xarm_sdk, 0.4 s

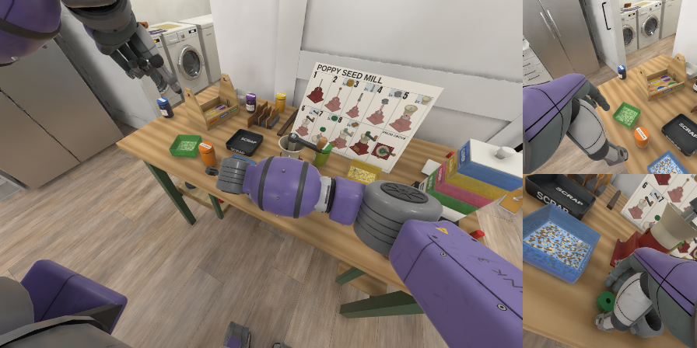R 454 143 19, 0 0 -100, 97 -26 0, 46, tips 15 16 124, 24 78 125, 6 77 125, -10 40 66. L 428 329 357, 32 -13 -94, -36 -93 0, 44, tips 15 -6 124, 15 -87 125, 6 -44 74, -10 -40 66. Base. Head 18 49. Camera 137 24 502, 62 21 -76, 31 -95 0
right.set_servo_cartesian([453.7, 143.1, 19.1, 179.8, 0.0, 74.9])
right.set_gripper_position(408)
right.move_thumb(14.5, 16.2, 124.5)
right.move_index(23.6, 77.8, 125.1)
right.move_middle(6.1, 76.9, 125.1)
right.move_ring(-9.8, 40.2, 65.7)
left.set_servo_cartesian([427.8, 328.7, 357.2, 179.9, -20.4, -21.1])
left.set_gripper_position(393)
left.move_thumb(15.3, -6.1, 124.2)
left.move_index(15.1, -87.3, 125.4)
left.move_middle(6.1, -43.6, 74.0)
left.move_ring(-9.8, -40.4, 66.2)
base.move(0.0, 0.0, 0.0)
head.move(18.4, 49.4)

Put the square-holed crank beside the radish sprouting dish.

right.set_servo_cartesian([457.7, 140.6, 73.5, 180.1, -6.9, 75.4])
right.set_gripper_position(413)
right.move_thumb(14.6, 16.3, 124.5)
right.move_middle(6.0, 77.0, 125.1)
right.move_ring(-9.9, 40.7, 65.2)
left.set_servo_cartesian([427.8, 328.7, 357.3, 179.9, -20.4, -21.1])
left.set_gripper_position(395)
left.move_thumb(15.3, -5.5, 124.5)
left.move_index(15.0, -87.5, 125.4)
left.move_middle(6.3, -43.1, 74.5)
left.move_ring(-10.6, -40.4, 65.8)
base.move(0.0, -0.1, 0.0)
